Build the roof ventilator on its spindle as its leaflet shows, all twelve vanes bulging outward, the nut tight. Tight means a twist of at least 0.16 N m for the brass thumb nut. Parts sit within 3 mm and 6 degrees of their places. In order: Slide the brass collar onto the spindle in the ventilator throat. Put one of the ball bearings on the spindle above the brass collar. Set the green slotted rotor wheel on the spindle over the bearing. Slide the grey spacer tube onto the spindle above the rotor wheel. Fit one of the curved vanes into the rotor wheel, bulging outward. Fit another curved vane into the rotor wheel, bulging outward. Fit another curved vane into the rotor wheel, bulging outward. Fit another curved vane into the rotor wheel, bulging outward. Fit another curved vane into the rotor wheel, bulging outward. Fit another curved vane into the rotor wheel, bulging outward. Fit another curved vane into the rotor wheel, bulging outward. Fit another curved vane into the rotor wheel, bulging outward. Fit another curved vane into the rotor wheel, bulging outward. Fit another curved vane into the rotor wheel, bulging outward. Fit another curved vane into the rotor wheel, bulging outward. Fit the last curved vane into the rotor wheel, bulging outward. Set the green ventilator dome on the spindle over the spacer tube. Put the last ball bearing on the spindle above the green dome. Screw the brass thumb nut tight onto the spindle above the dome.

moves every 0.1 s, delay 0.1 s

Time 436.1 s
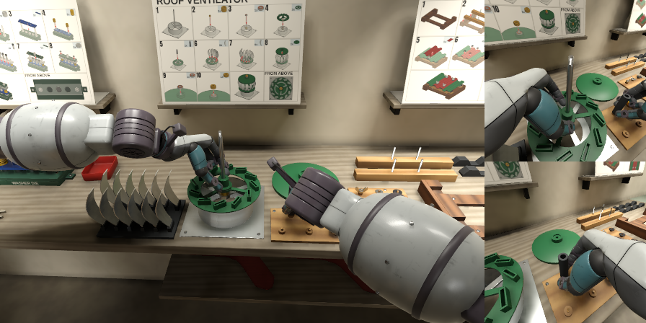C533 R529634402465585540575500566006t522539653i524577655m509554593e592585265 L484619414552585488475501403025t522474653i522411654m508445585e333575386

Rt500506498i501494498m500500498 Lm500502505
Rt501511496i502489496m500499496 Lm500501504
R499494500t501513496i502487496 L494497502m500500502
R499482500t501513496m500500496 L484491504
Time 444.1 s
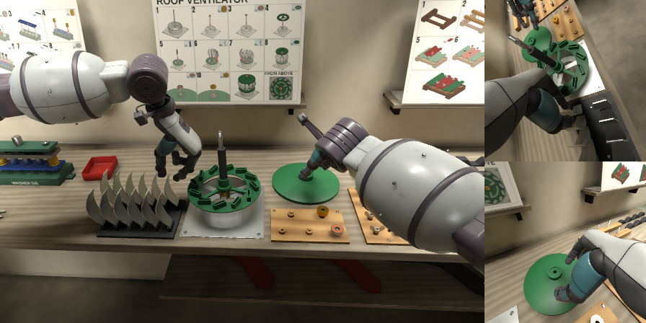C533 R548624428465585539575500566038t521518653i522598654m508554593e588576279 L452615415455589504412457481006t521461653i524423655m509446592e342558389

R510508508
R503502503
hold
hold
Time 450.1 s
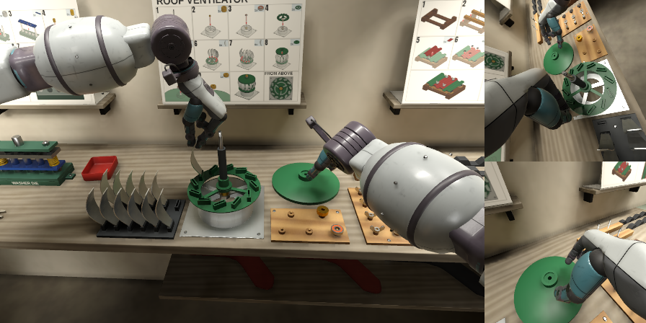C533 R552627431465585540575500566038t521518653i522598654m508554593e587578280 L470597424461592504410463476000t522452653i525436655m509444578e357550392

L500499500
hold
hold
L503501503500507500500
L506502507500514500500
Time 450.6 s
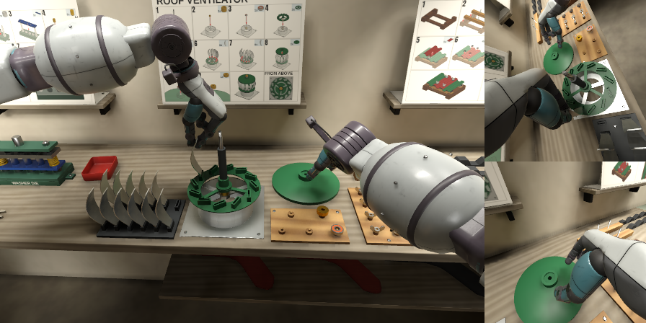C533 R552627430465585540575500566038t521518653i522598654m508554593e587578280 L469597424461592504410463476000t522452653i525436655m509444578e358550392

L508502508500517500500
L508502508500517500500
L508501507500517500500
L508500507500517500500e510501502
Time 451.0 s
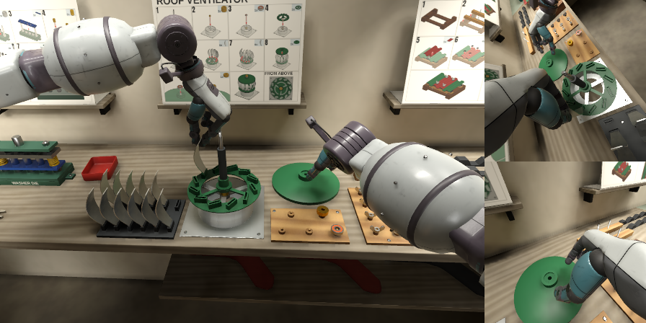C533 R552627431465585540575500566038t521518653i522598654m508554593e587578280 L472598427463592512407463496000t522452653i525436655m509444578e361553393

L510500506500517500500
L509500505500515500500
L506500503500509500500
hold
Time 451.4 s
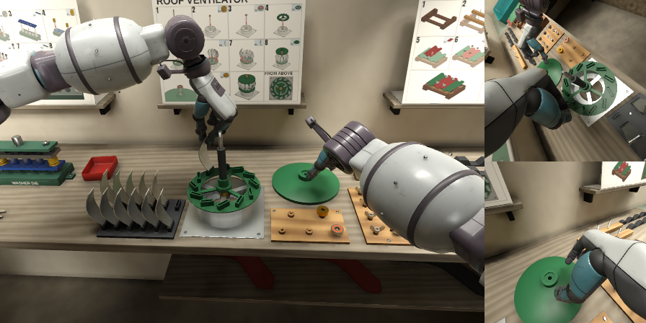C533 R552627430465585540575500566038t521518653i522598654m508554593e587578280 L476598430467592520409463518000t522452653i525436655m509444578e366554394

hold
hold
L502500501500503500500t502494499i501504499
L503501502500506500500t500501500i500499500
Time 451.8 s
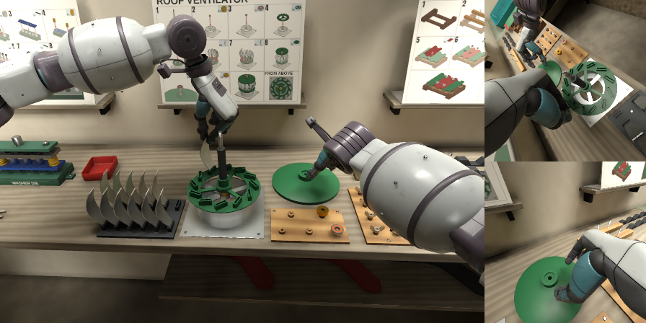C533 R552627430465585540575500566038t521518653i522598654m508554593e587578280 L477598431467592521409463521000t522452653i525436655m509444578e367554394

L503501501
L501500500500502500500
Lt500500499i499498501
Li499496501
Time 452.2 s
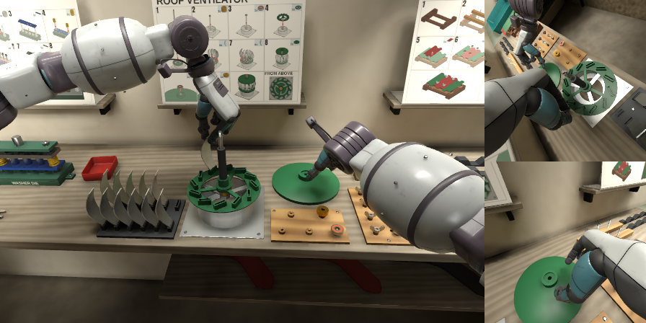C533 R552627431465585540575500566038t521518653i521598654m508554593e587578280 L478598431469592523411463526000t521455654i525437655m509444578e368555395

Lt500503499i498489501m500500501
L501498500t500508500i498487499m500501506
L502488498i499490499m500501507
L502477496500499500500i499495500m500501509
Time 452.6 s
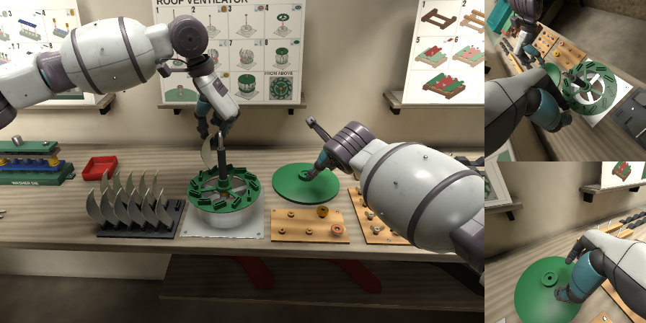C533 R552627431465585540575500566038t521518653i521598654m508554593e587578280 L478598431469592523411463526002t521458653i524427655m509445580e368555395

Re500501500 L493473493500495501500t500501500i500499500m500499505e495483497
L480478490500490502500t500499500m500499504
L466488489500485502500m500500503
L458499488500483502500m500500503
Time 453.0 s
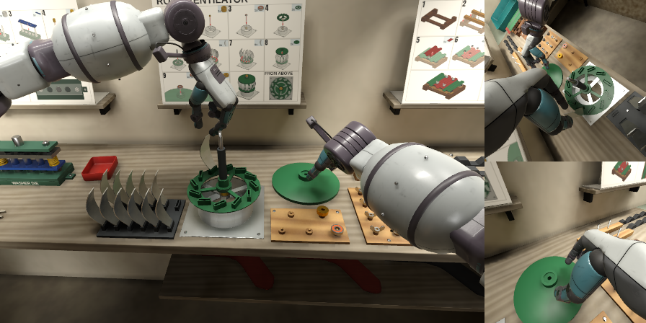C533 R552627430465585540575500566038t521518653i522598654m508554593e587579280 L475588428466592521410462520008t521462653i524423655m509445588e366549393

L460510481500483503500e460499491
L467517471499483503500t500499500m500500502e464501491
L480522461499486503500e473503493
L489526456499489502500m500501501e480505495
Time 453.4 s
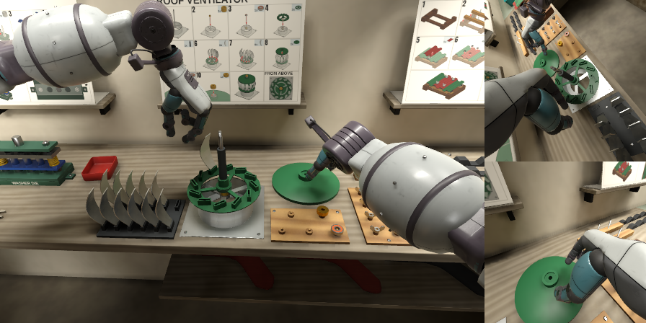C533 R552627431465585540575500566038t521518653i522598654m508554593e587579280 L459591420459590512409459497007t521461653i524423655m509445592e350549390

L495529455500491502500
L495530457499491501500
L493531465499493501500
L491532476499495501500
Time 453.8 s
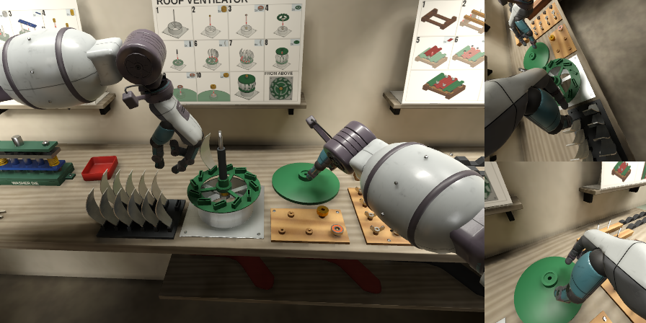C533 R552627430465585540575500566038t521518653i522598654m508554593e587578280 L455602401455589506411457484006t521461653i524423655m509446593e343552389

L491528488e490508497
L492522496e491506498
L495512500
hold
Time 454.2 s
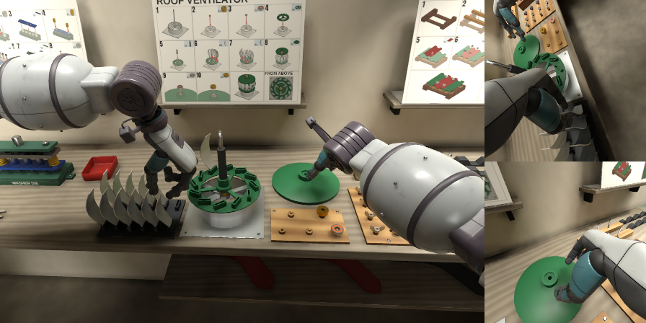C533 R552627430465585540575500566038t521518653i521598654m508554593e587579280 L451614395454589503412456480006t521461653i524423655m509446593e339555388

L500500500
hold
Li500501500
Lt500496500i500504500
hold
Lt500496500i500504500
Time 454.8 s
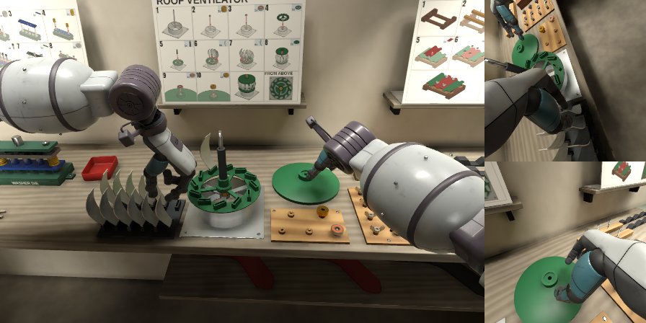C533 R552627430465585540575500566038t521518653i522598654m508554593e587579280 L451615395454589503412456481004t521460653i524424655m509446593e339556388

Lt500497500i500504500
Lt500497500i500504500
Lt500497500i501505500
Lt500496500i501505500
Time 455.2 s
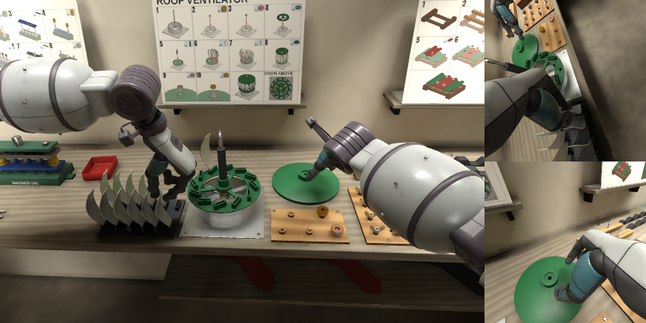C533 R552627430465585540575500566038t521518653i522598654m508554593e587579280 L451615395454589503412456481000t521455653i524429655m509446593e339556388

Li501505500
Lt500496500
Lt500498499i500503499
Lt501494498i501506498m500500498
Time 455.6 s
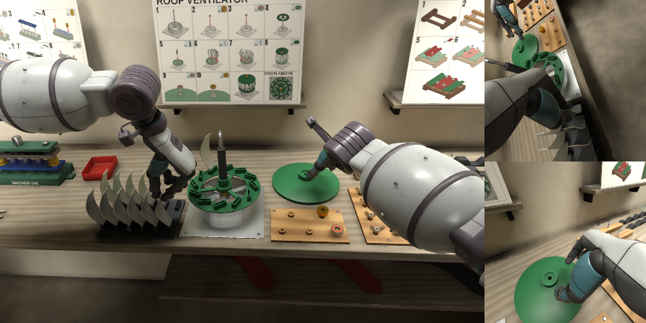C533 R552627430465585540575500566038t521518653i521598654m508554593e587579280 L451615395454589503412456481000t521453653i525433656m509446593e339556388

Lt501491496i501510496m500501496
hold
L500498500t501490497i502510496m500500496
L501487500m500500496
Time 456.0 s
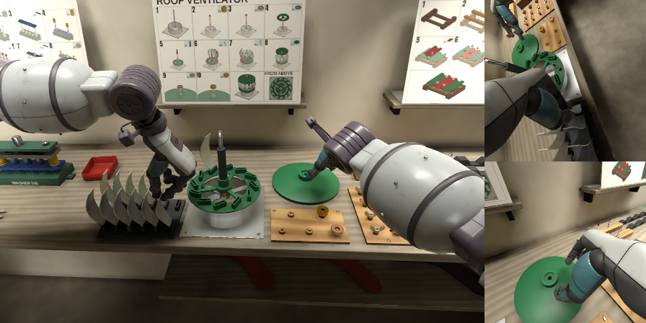C533 R552627431465585540575500566038t521518653i522598654m508554593e587579280 L451615395454589503412456481000t521452652i525435655m509446589e339556388

L502474500m500500496
L504459501500499499500m500500496
L505452504501499498500e504480498
L503458516503498493500m500500496e494486495
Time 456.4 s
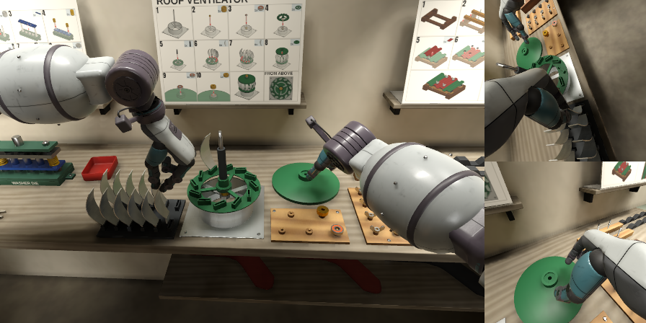C533 R552627431465585540575500566038t521518653i522598654m508554593e587579280 L452605395455589503412456480000t521451653i525434655m509446584e340553387

L498470528506497488500e481495491
L493483537507496485500
L492489538508496484500m500499498
L496495537508496484500
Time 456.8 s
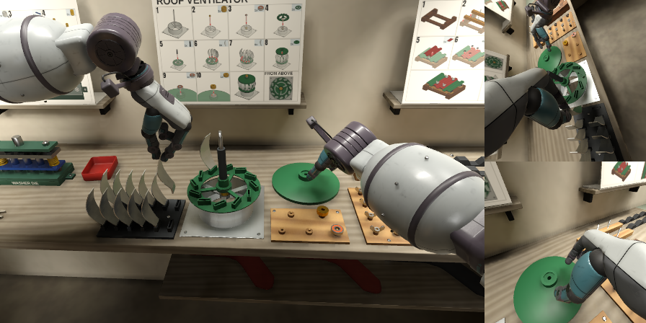C533 R552627430465585540575500566038t521518653i521598654m508554593e587579280 L452592405468594508408471474000t521451653i525434655m509446580e334550384

L502498533509496485500
L512503521508497490500
L518506508506499495500e506501503
L515506501
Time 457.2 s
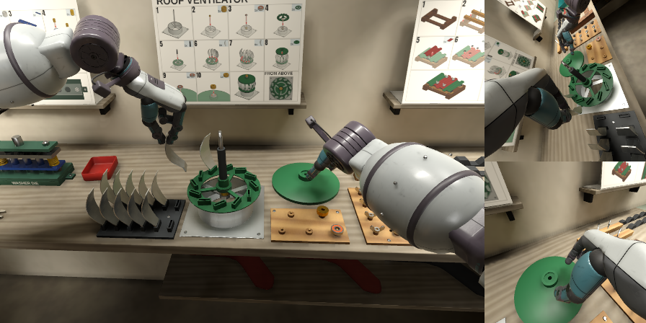C533 R552627430465585540575500566038t521518653i522598654m508554593e587579280 L454590418486598517406492467000t521451653i525434655m509445579e326555382

L507502500502500499500
hold
hold
hold
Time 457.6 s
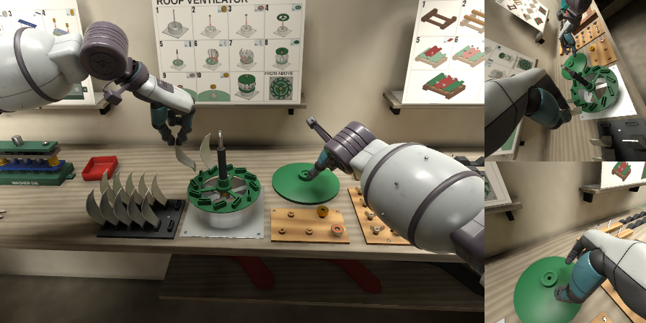C533 R552627430465585540575500566038t521518653i522598654m508554593e587579280 L458592418488597520406495467000t521451653i525434655m509445579e328555383

hold
L501501500
L503503500501500501500
L504504500
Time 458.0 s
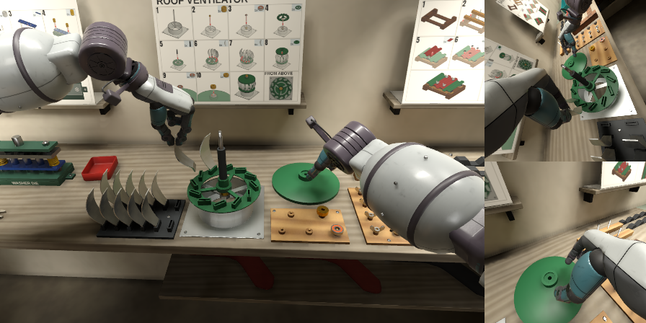C533 R552627430465585540575500566038t521518653i522598654m508554593e587579280 L458592419488597520406495467000t521451653i525434655m509445579e328555383

L505504500501500502500
L505504500
L506503500501500501500
L505504501501500501500
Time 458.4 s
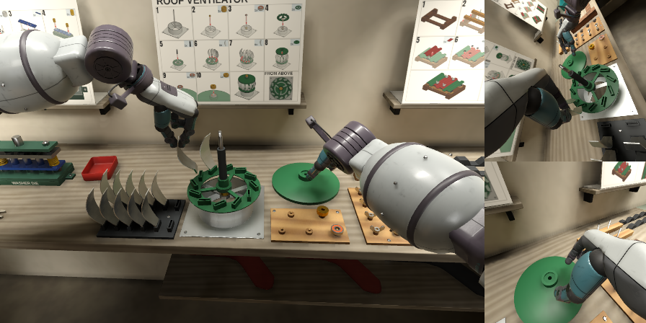C533 R552627431465585540575500566038t521518653i522598654m508554593e587579280 L460594419486597521406493467000t521451653i525434655m509445579e330555384

L503505501
L501505500500500501500
L503503499500500503500
L506501499500500505500
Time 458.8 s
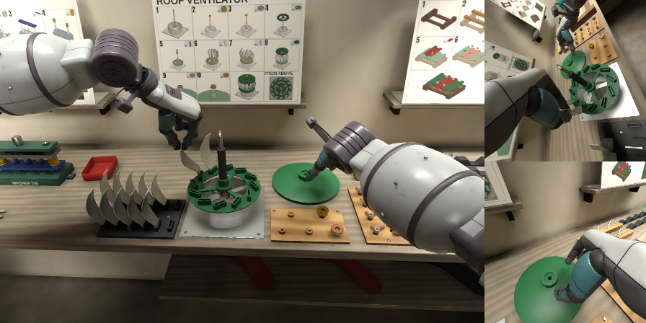C533 R552627431465585540575500566038t521518653i522598654m508554593e587579280 L461596419484596522406492467000t521451653i525434655m509445579e332555385

L508500499500500506500
L508499499500500506500
L507499499500500506500
L506499500499500507500
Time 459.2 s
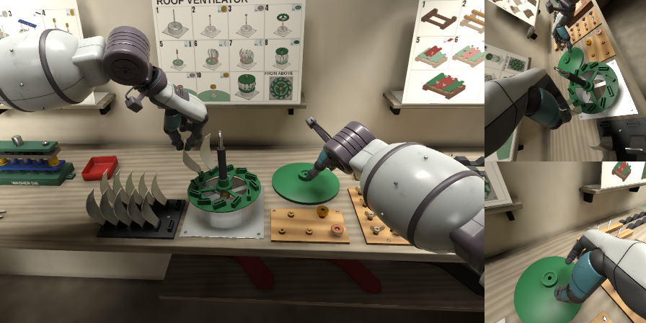C533 R552627430465585540575500566038t521518653i521598654m508554593e587579280 L463596418477595522407485467000t521451653i525434655m509445579e338553387

L507499500499500507500
L508499500499500507500
L507500501499500506500t502491497i501510497m500499499
L506500503497500505500
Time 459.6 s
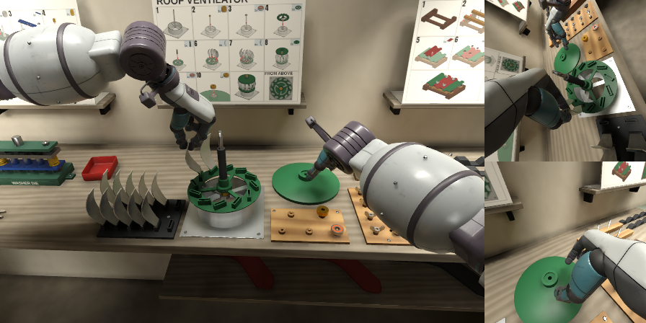C533 R552627431465585540575500566038t521518653i522598654m508554593e587579280 L466595418468593521409476467000t521451653i525434655m509445579e346550389

L505500504495500504500
L504501506494500504500
L503502506494500503500e511496502
L502502507494500502500e509499502
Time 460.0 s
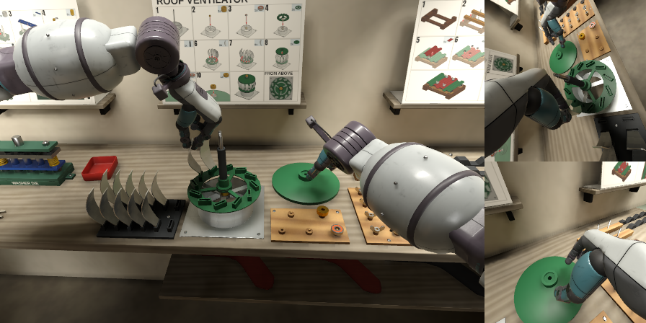C533 R552627430465585540575500566038t521518653i522598654m508554593e587579280 L467595420462591515410468469000t522451653i525434655m509444578e352549391

L502501507494500501500e508500502
L501503506495500501500e506503502
L501503505496500501500
L501505505496500501500
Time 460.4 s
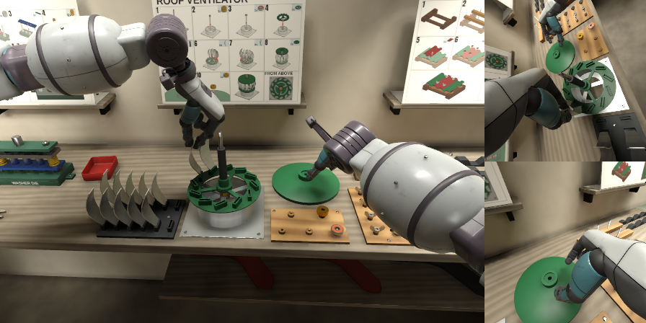C533 R552626431465585540575500566038t521518653i522598654m508554593e587578280 L468596422460591507411464472000t522451653i525434655m509444578e356549392

L501502505497500501500
L500502503498500501500
hold
hold
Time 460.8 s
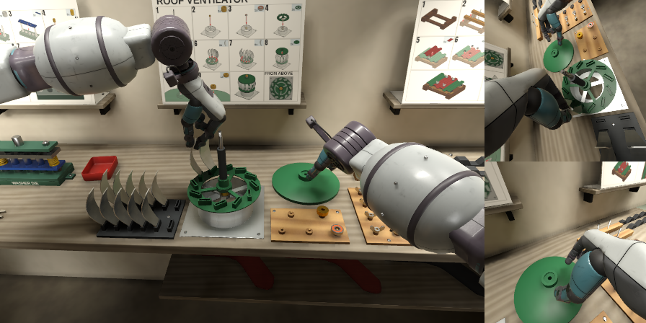C533 R552627431465585540575500566038t521518653i522598654m508554593e587579280 L468597424459591503412461473000t522451653i525434655m509444578e358550392

hold
L503500504500507500500
L506501507500514500500
L508502509500517500500
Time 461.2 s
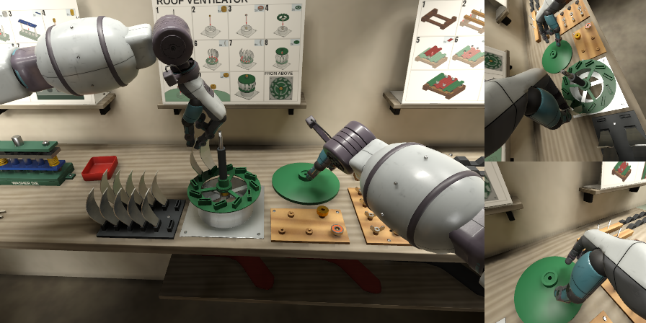C533 R552627430465585540575500566038t521518653i522598654m508554593e587579280 L469597425459591506410461479000t522451653i525434655m509444578e358551392

L508502509500518500500
L508501508500518500500e510502502
L509501507500517500500e510501502
L510500506501517500500e511501502
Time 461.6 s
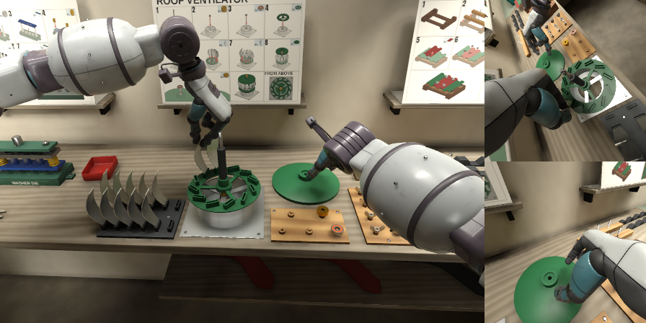C533 R552627431465585540575500566038t521518653i522598654m508554593e587579280 L473598428462591516408461503000t521451653i525434655m509444578e362553393

L509501505500516500500
L506500504500511500500
hold
hold
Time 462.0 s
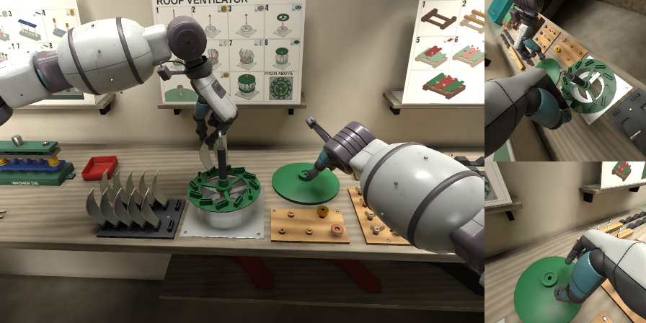C533 R552627431465585540575500566038t521518653i522598654m508554593e587579280 L476598431466591523410461520000t521451653i525435655m509444578e366554394

hold
L502500500500503500500t501495499i501505499
L504500501500505500500t500501500i500501500
L503500501500504500500i500499500
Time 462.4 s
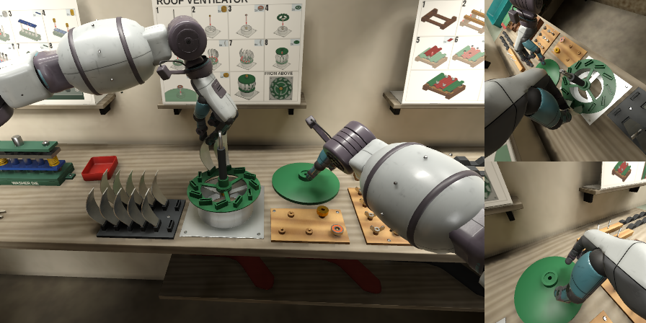C533 R552627430465585540575500566038t521518653i521598654m508554593e587579280 L476598431466591524411461522000t521452653i525434655m509444578e367554394

hold
Lt500500499i499495501
Li499492501
Lt501503499i499490499m500500501
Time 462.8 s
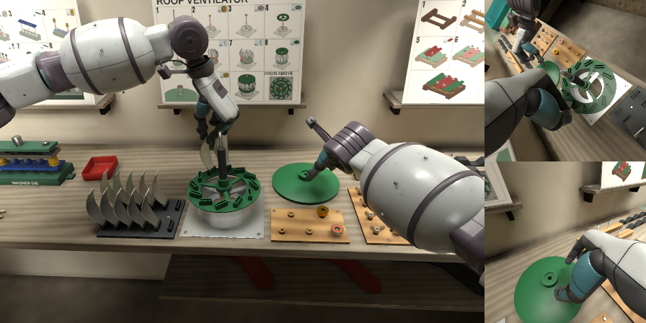C533 R552627430465585540575500566038t521518653i521598654m508554593e587579280 L477598431467591524411461524000t521455653i525435655m509444578e367554394

L501498500t501508500i499489497m500501507
L503488498t500508501i499490498
L503477495500499500500t500504501i499494501m500501509
L492473492500495501500t500500501m500499505e495485497
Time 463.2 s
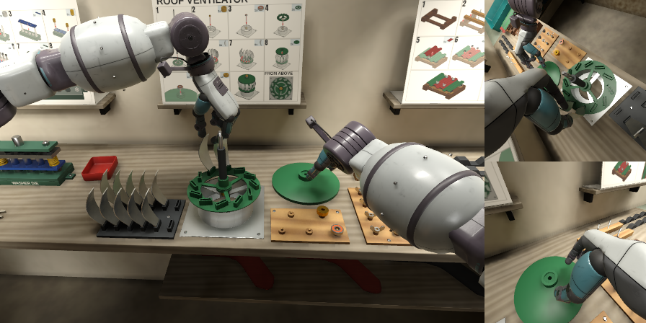C533 R552627431465585540575500566038t521518653i521598654m508554593e587579280 L478595431467591524411461524007t522461653i524423654m509445585e368554394

L478477490500490501500t500499500m500499504e482484495
L463488490500485502500i500501500m500500503e468489493
L455500489499483502500m500500503e460498492
L456512487499482502500e457504491
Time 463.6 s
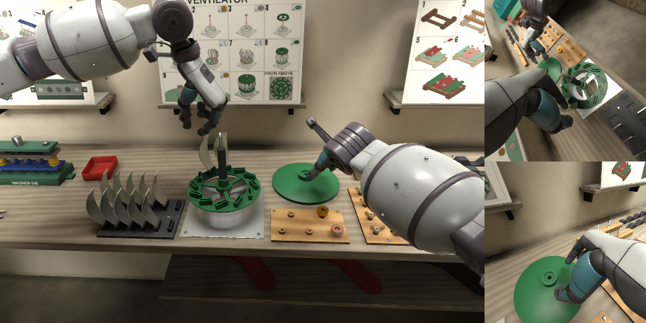C533 R552627430465585540575500566038t521518653i521598654m508554593e587579280 L467588426461590519409459510006t522461653i523423655m509445590e361548392

L460523483499482502500m500500502e460509491
L468534480499483502500e464511491
L474540480499485502500
L480540483499489501500
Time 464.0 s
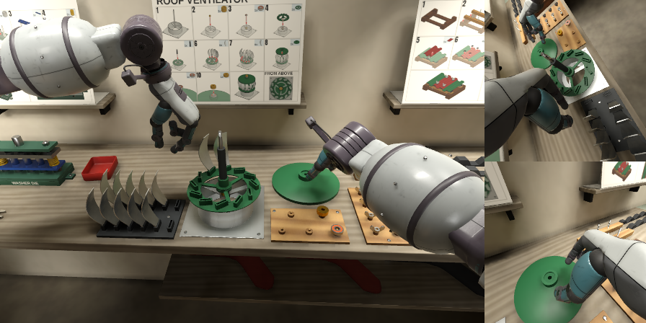C533 R552627430465585540575500566038t521518653i522598654m508554593e587579280 L451598419456589508411457487006t521461653i523423655m509445593e344551389

L483538489499493501500
L487531495
L491524499e490508497
L495513500
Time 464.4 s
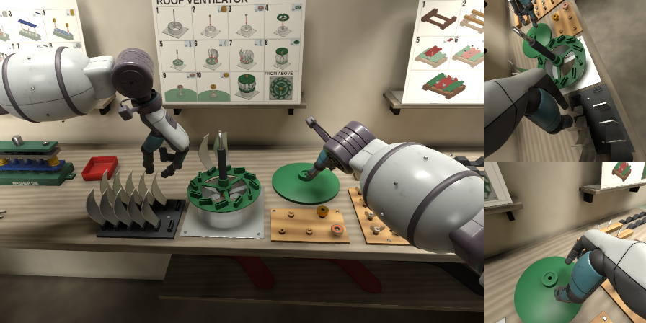C533 R552627431465585540575500566038t521518653i522598654m508554593e587579280 L444613415454589503413456480006t521461653i523423655m509445593e336558387

hold
hold
hold
Lt500499500i500503500
Lt500496500i501506500
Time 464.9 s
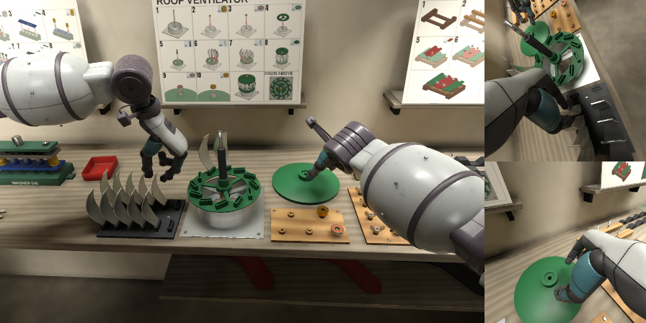C533 R552627430465585540575500566038t521518653i522598654m508554593e587579280 L444615415454589503412456480006t521461653i523423655m509445593e335558386

Li501506500
Lt500496500i501506500
Lt500496500i501506500
Lt500496500i501506500
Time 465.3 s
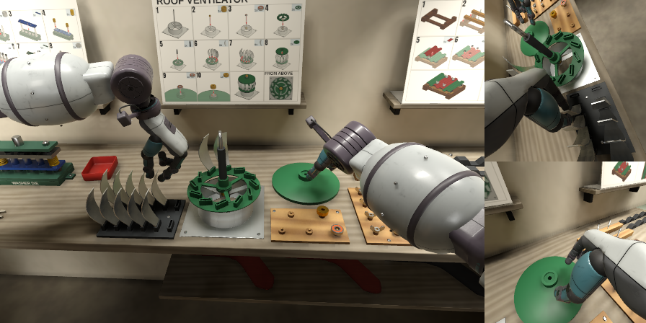C533 R552627430465585540575500566038t521518653i522598654m508554593e587579280 L444615415454589503412456480000t522457653i524429655m509445593e335558386

Lt499496500
Lt500496500
Lt500499500i500503499
Lt501496498i501507498m500501498
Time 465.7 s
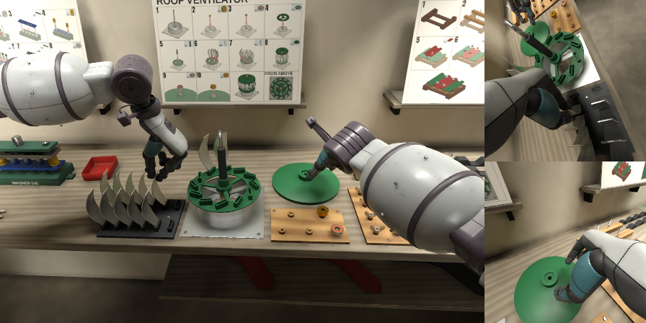C533 R552627430465585540575500566038t521518653i522598654m508554593e587579280 L444615415454589503412456480000t521453653i525434656m509445593e335558386

Lt501492497i501511497m500501496
Lt501490496i501511496
L500498500t501489497m500500496
L501487500i502510497m500500496
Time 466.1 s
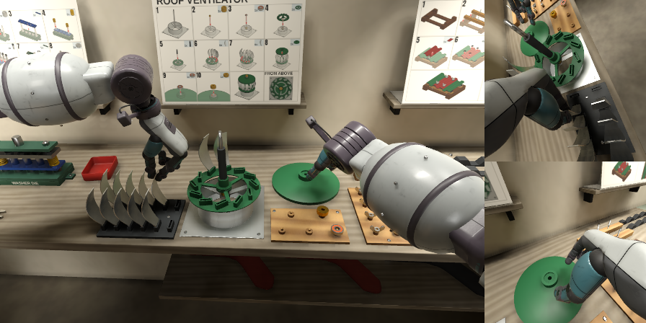C533 R552627431465585540575500566038t521518653i521598654m508554593e587579280 L444615415454589503412456480000t521453653i525436655m509446589e335558386

L502474500m500500496
L504459500500499499500i502511496m500500496
L506452500501499498500e505480499
L508458502503498493500m500500496e497483496
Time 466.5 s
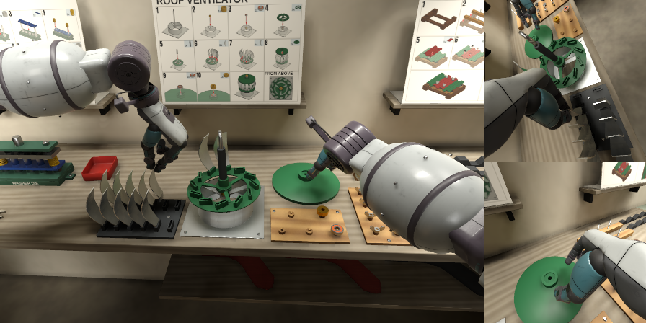C533 R552627431465585540575500566038t521518653i522598654m508554593e587579280 L444605415455589503412456480000t521452653i526436655m509446584e336555386

L507470504506497488500
L504483506507496485500
L503490507508496484500m500499498
L508495507508496484500
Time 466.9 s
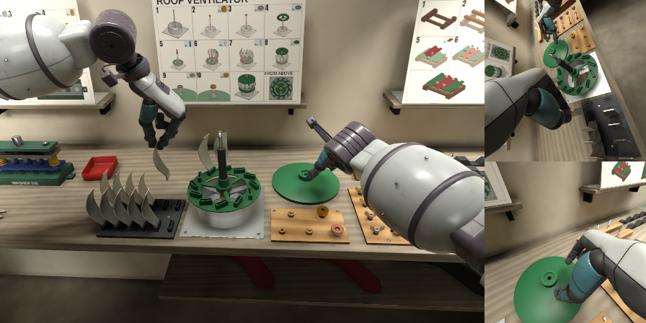C533 R552627430465585540575500566038t521518653i521598654m508554593e587579280 L448592416468594508408471474000t521452653i525436655m509446581e332552384

L513498505508496485500
L518503501507497490500
L520506499506499495500
L515506499
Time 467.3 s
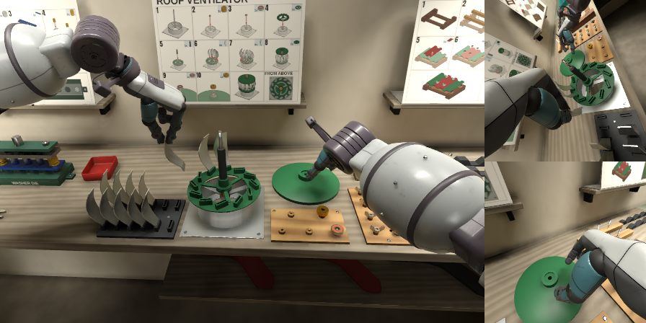C533 R552627430465585540575500566038t521518653i521598654m508554593e587579280 L453591419486598517406492467000t521452653i525436655m509445579e326555382

hold
hold
hold
hold
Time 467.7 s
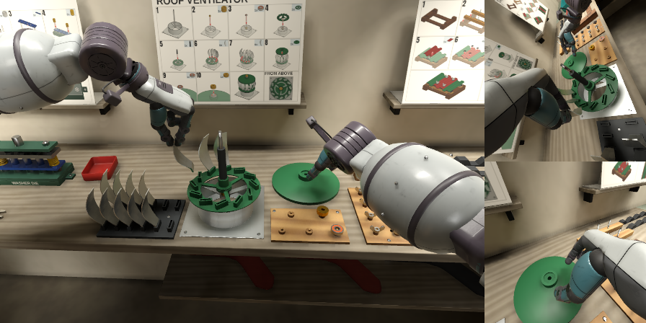C533 R552627431465585540575500566038t521518653i522598654m508554593e587579280 L457592419487597520406494467000t521452653i525436655m509445579e328556383

hold
L502501500500499500500
L503502499500498500500
L504503499500498500500
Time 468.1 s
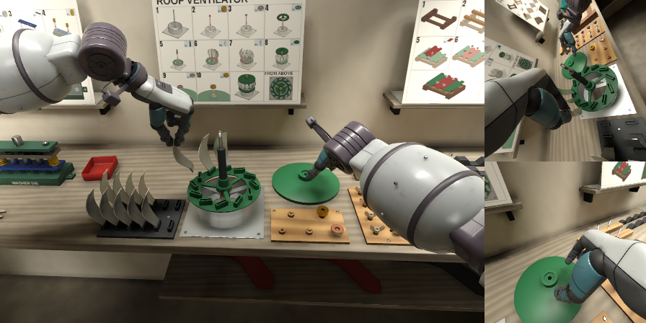C533 R552627430465585540575500566038t521518653i522598654m508554593e587579280 L457592419487597520406495466000t521452653i525436655m509445579e328556383

L505503499500498500500
L505503500500498500500e506496502
L506503499500498500500
L506503499500498500500t503490497m500499499
